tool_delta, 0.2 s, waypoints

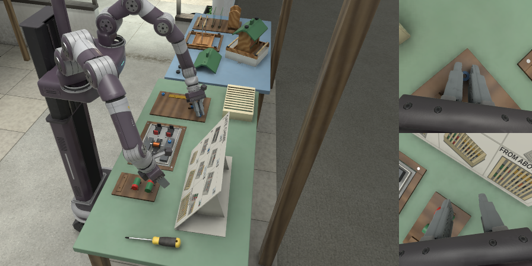R -101 959 804, 35 91 24, 57 0 -82, 44. L 52 1046 1335, 29 82 -50, -87 0 -50, 15. Base. Camera 1074, 3 66 75, 100 -5 0

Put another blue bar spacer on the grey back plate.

R500500500500500500501 L501501499500500500495 B500500500
